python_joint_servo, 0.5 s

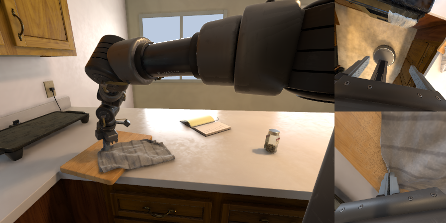R joints 91 23 131 54 41 8 133, 592 -675 45, 27 -22 -94, -70 63 -35, 3. L joints 149 -11 -128 91 -33 56 -158, 455 -44 405, 0 0 -100, 0 -100 0, 110. Torso joints 866. Camera 249 -50 432, 9 -95 -31, -100 -8 -2
right.servo_j([1.580, 0.409, 2.281, 0.948, 0.718, 0.135, 2.328])
right.gripper.move(0.003)
left.servo_j([2.595, -0.195, -2.241, 1.593, -0.574, 0.975, -2.757])
left.gripper.move(0.110)
torso.move(0.866)

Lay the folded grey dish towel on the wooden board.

right.servo_j([1.460, 0.427, 2.314, 0.705, 0.542, 0.031, 2.547])
right.gripper.move(0.002)
left.servo_j([2.596, -0.195, -2.240, 1.595, -0.575, 0.975, -2.756])
